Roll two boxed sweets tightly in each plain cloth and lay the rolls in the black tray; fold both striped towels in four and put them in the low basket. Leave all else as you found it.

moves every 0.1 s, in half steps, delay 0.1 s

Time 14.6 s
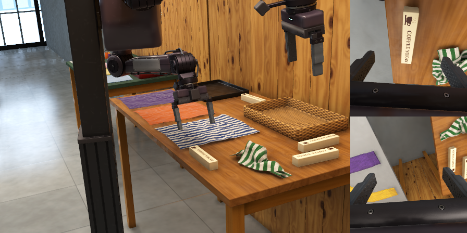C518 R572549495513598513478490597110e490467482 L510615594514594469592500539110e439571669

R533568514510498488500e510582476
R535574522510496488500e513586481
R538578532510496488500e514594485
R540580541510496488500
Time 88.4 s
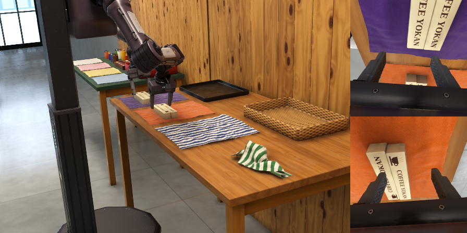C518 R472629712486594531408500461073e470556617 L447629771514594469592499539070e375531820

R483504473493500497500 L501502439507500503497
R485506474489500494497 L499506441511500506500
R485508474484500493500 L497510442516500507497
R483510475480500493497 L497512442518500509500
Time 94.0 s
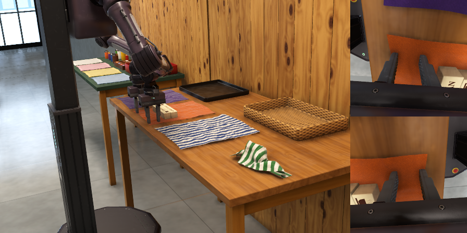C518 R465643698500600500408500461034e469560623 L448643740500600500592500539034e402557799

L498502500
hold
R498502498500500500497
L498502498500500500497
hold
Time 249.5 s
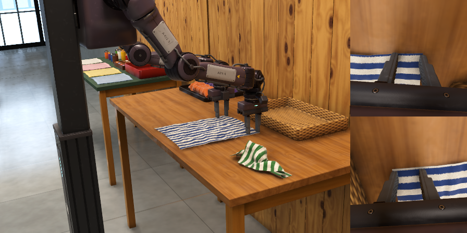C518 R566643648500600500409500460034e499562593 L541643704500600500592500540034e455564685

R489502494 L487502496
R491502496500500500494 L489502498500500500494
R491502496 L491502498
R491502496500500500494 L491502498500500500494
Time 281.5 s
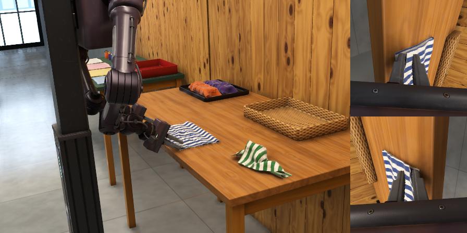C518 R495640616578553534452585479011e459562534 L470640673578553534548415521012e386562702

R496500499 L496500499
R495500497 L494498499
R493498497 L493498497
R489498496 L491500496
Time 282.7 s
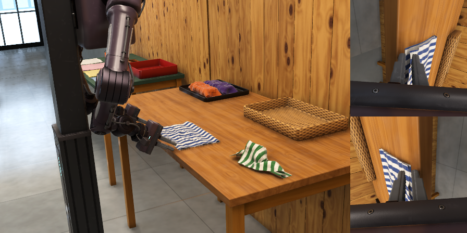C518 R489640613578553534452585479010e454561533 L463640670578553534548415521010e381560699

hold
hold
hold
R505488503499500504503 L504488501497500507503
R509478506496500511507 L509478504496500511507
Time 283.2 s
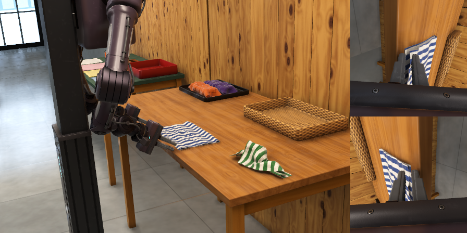C518 R489640613578553534452585479010e454561533 L464640671578553534548415521010e381560699

R512472508494500513500 L513472506496500513500
R514470510494500513505 L518470507494500513510
R516472509495500515500 L518472509492500514500
R519478513493500516505 L520478509493500516507
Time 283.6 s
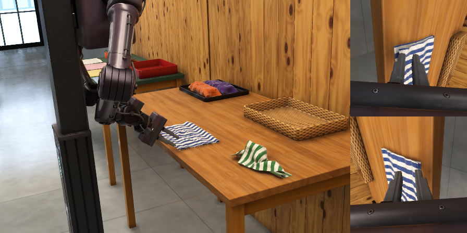C518 R491634615573561532444579476020e457559529 L466634672573561532556421525018e380558704

R521486516493500516500 L525486512493500518500
R524490522493502518505 L531490515493502518505
R529492527493504520500 L540492517493504520500
R531494535494506521505 L546494520494506521505
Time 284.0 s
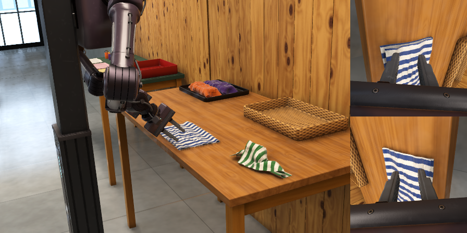C518 R496630619564571528434570472030e460559529 L472630674564571528565430529030e382557709

R536492540494506523500 L553494523494506523500
R538492544494508525505 L560494526492508524505
R541494547493508526500 L566494527492510524500
R544496551493510526505 L569494530493510526505e517520481
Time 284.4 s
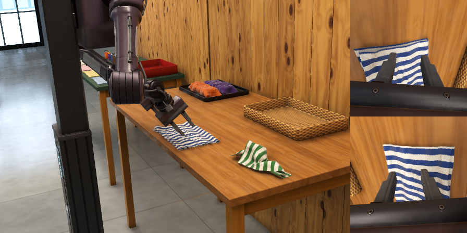C518 R504629627552583521422556472040e463564536 L484629679552583521578444528040e388557714

R544496553494510525500 L571494530493510528500e512544431
R544494553494510525505 L567494531495512527505e527560393
R544494553494512525500 L567494533494512525500
R545496555495512527505 L571496534494512525505
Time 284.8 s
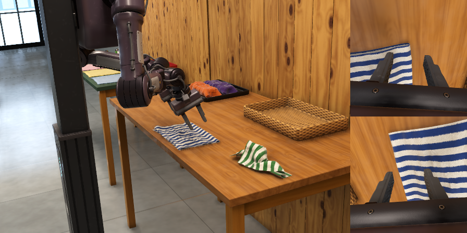C518 R513629638538592514412540475050e466571552 L498628686538592514588460525050e394566702

R547496556495512527500 L573498533494512525500
R547496556494510525505 L573496531493512526505
R543494555494510523500 L572494529493512526500
R538494550494510521500 L566494527496510523500
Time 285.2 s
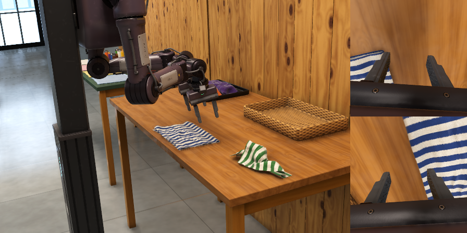C518 R525628652517598506403518483060e469574575 L516628695517598506597482517060e417574683

R522496533497506515500 L540494517498506513500
Re505496515
R495496497
Re496502491
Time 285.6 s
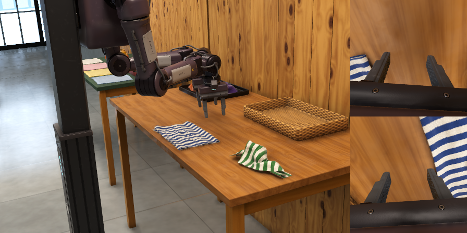C518 R530628660505600502401505487060e474572587 L526628699506600502599494512060e433572682

L500498498500500500500
hold
R505500503500502502505 L507500503500500502505
R516498519499504508500e514492532 L525498512499504508500
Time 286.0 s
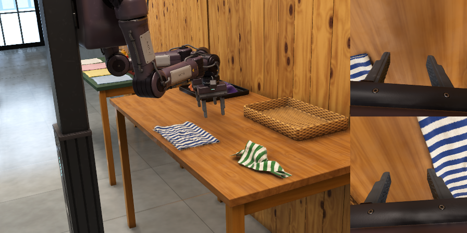C518 R530627659506600503401506487060e474572586 L525627698506600502599494512060e434572682

R526496532497506515500 L540496517497508515500
R519496525 L533496512
R506498509501502504500
L496498499500500500500
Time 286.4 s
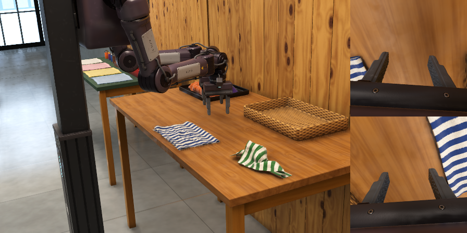C518 R535627665498600501400499491065e477570594 L532627702499600501600501509065e444569684

Re511498502
hold
Re520494509
R502500500500500500500
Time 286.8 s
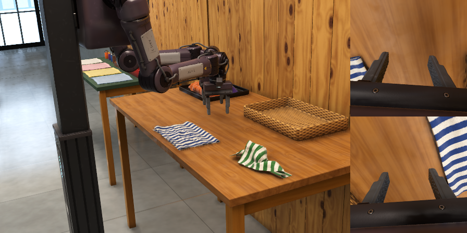C518 R534627664499600501400499491065e478570594 L531627701499600500600501509065e444569684

Re518492511
Re522490510
Re525490512
Re526490511
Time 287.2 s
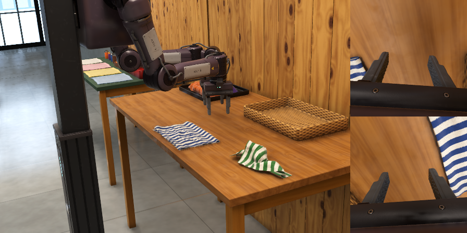C518 R534627665499600501400499491065e482569595 L532627702499600500600501509065e444569684

Re528488511
R500498500500500502505e533484512 L500498500500500500505
R510498510499502506500e540476527 L515498505499502506500
R520498523496504513500e544466541 L533496512498504513500
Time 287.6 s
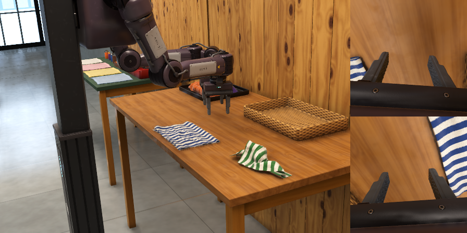C518 R534627665498600501400498491065e487566597 L532627702499600500600501509065e445569684

R516496519498504511500e530472533 L526496511498504511500
L509498504
R496498499
R493496497
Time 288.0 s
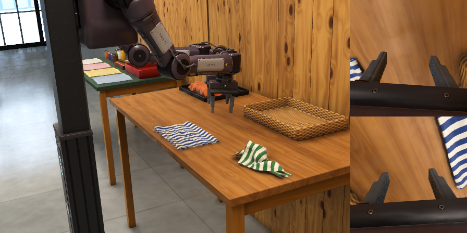C518 R538627669492600500401492494070e492562603 L537627704492600499599509506070e453565687

hold
hold
hold
hold
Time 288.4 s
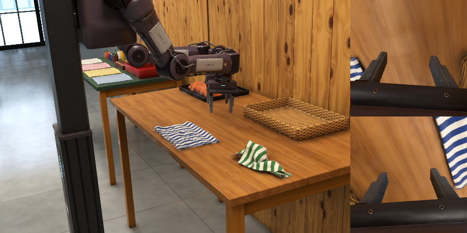C518 R537627668492600500401492494070e492562603 L536627704492600499599508506070e453565687

hold
hold
hold
L497496496
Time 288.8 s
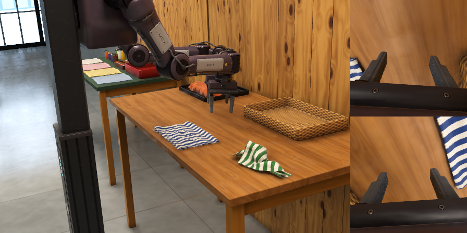C518 R537627668492600500401492494070e492562603 L537627704492600499599508506070e453565687

R497498496 L497496496
hold
hold
hold
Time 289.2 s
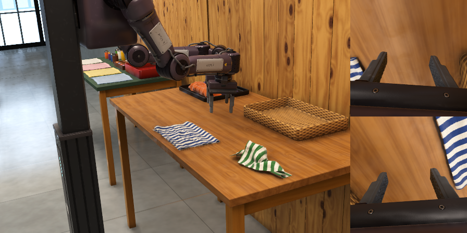C518 R537627668492600500401492494070e492562603 L536626704492600499599508506070e453565687

hold
Re521488504
Re533482504
Re535480504
L498498498
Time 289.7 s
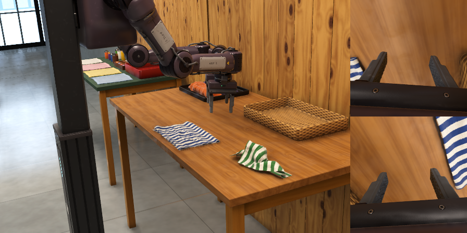C518 R537627668492600500401492494070e495561603 L536626704492600499599508506070e453565687

R498496498
hold
hold
hold
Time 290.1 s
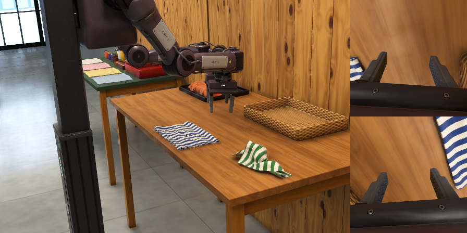C518 R537626668492600500401492494070e497560603 L536626703492600499599508506070e453565686

hold
B500501498
B499504492
B497508484
B495513476
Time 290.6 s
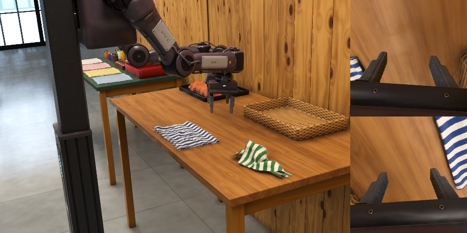C518 R538627667492600500400492495070e496560603 L537626702492600499600508505070e453565687

B493517468
B492521461
B491525454
B490528447
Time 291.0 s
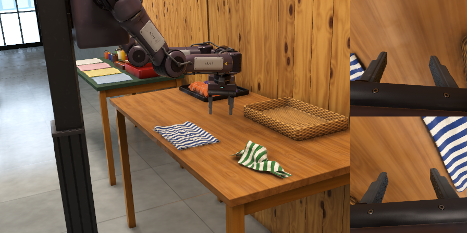C518 R536626661492600501400492506070e489560602 L539626696492600500600508494070e454565689

B490531441
B489535436
B488537431
B487539427
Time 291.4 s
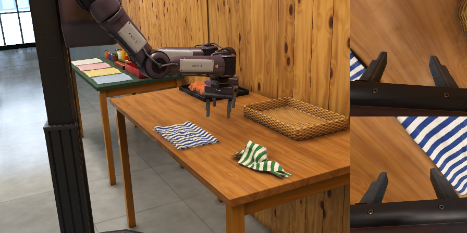C518 R532627651492600503403492524070e476560602 L542626685492600502597508476070e457565694

B487541423
B487542421
B487543420
B486544419
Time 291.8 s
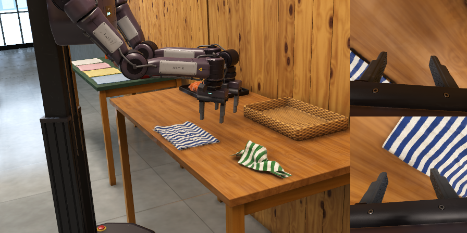C518 R525626640493600504412492546070e459560605 L542626671493600504588508454070e462565699

B486543419
B487543420
B487542422
B487540424
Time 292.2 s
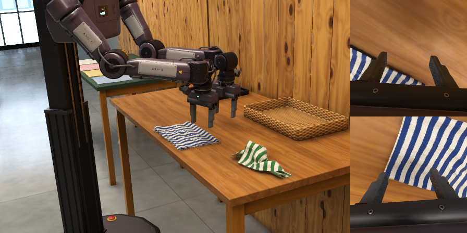C518 R516626632494600506424492564070e442560613 L540626658494600505576508436070e468565703

B488538427
B488536432
B489534437
B490531443
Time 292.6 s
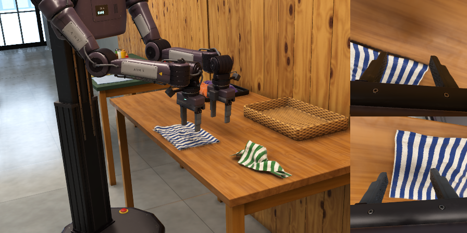C518 R505627625496600507440492580070e429560623 L534626645495600506560508420070e474565706

B491527449
B491523455
B493520462
B494516470
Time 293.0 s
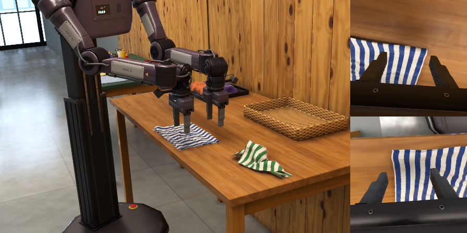C518 R496627622497600507455492589070e421560632 L528626636496600507545508411070e479565706

B496511478
B497507487
B499503494
hold
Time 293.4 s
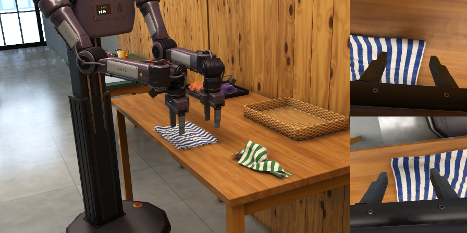C518 R493626621497600507461492592070e418560637 L526626634497600507539508408070e481565706

hold
hold
hold
hold
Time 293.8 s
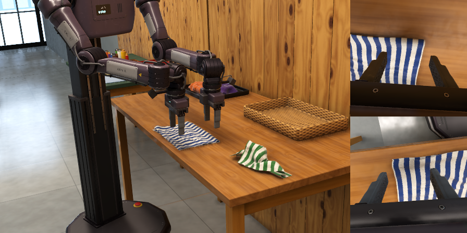C518 R492627620497600508461492592070e418560637 L525626633497600507539508408070e481565706

R497508505500500500510 L497508507500500500510
R496520509502498502520 L496520511502498500520
R494526509502496502500 L496528513
R494528509502498502530 L496530513502498502524
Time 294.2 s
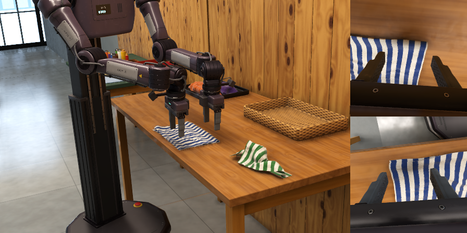C518 R492630622496600508460491591076e417560636 L525630634497600508540509409083e482565707

R494528509 L496528513502498502500
R497526507500498500500 L496526509502498500500
R497524505 L497526507
R498522502 L499524504
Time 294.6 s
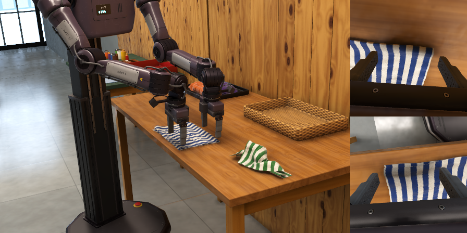C518 R492636623495599509459490590100e416560635 L524636636496599510541510409100e482565708

R498520500 L498520500
R496516501 L498516500
R496512503 L498510500
R496508503 L498506500
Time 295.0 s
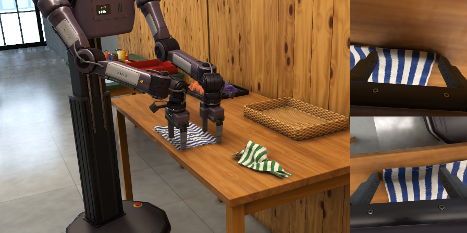C518 R492640623495599509459490590100e416559634 L525641637496599510541510409100e484565708

R498504502 L498504500
hold
R498500500 L496500503
hold
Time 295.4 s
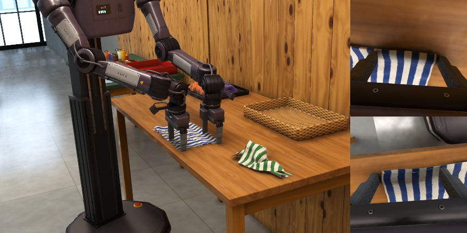C518 R492642623495599509459490590100e416559633 L525642636496599509541510410100e484565707

hold
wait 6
R496500503
R495500505 L497500505
R493500507 L495500507
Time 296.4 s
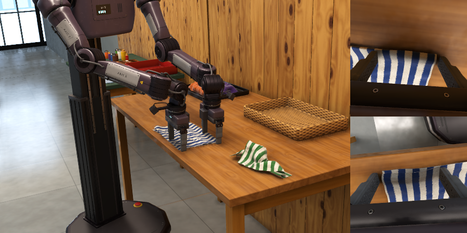C518 R492642623496600509459490590100e416559633 L525642637496599509541510409100e484565708

R494500509 L494500509
R492500512 L494500511
R492500512 L494500511
R494500509 L496500509
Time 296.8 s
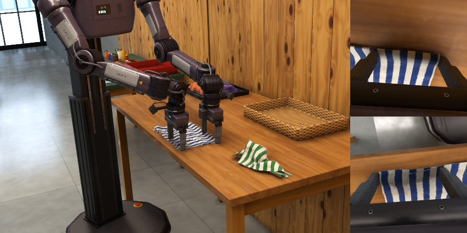C518 R491642625496600508459491591100e415560634 L524642638496600509541509409101e483566709

R496500509 L497500507
R495498507 L497498507502500502497
R495496507 L497496507502500502509
L497496507500500500490
